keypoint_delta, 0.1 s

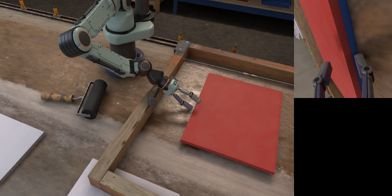R 143 607 564, 81 47 -36, -42 89 19, 37. Camera 1424, -1 72 70, 100 2 0

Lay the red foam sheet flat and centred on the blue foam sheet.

R494501504500500499500500499
